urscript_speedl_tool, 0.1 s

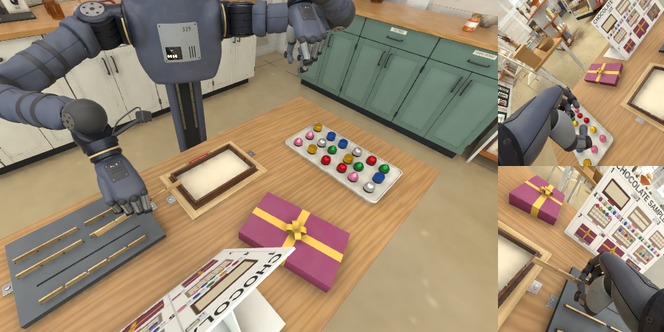R -222 466 304, 3 100 -3, 63 -4 -77, 0, tips 17 38 106, 19 52 108, 6 44 67, -10 41 60, -22 41 54. L 128 251 588, 0 100 0, -33 0 94, 22, tips 16 -21 106, 17 -73 108, 6 -44 74, -10 -40 66, -22 -39 60. Base. Camera 515, 3 72 69, 100 -4 0

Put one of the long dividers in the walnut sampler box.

speedl(in_tool([0.238, -0.008, 0.007, -0.16, -0.02, -0.01]), a=5) # right
rq_move(255) # right
set_thumb([0.000, 0.000, 0.000]) # right
set_index([0.000, 0.000, 0.000]) # right
set_middle([0.000, 0.000, 0.000]) # right
set_ring([0.000, 0.000, 0.000]) # right
set_little([0.000, 0.000, 0.000]) # right
speedl(in_tool([0.000, 0.000, 0.000, 0.00, 0.00, 0.00]), a=5) # left
rq_move(195) # left
set_thumb([0.000, 0.000, 0.000]) # left
set_index([0.000, 0.000, 0.000]) # left
set_middle([0.000, 0.000, 0.000]) # left
set_ring([0.000, 0.000, 0.000]) # left
set_little([0.000, 0.000, 0.000]) # left
set_base([0.000, 0.000, 0.00])
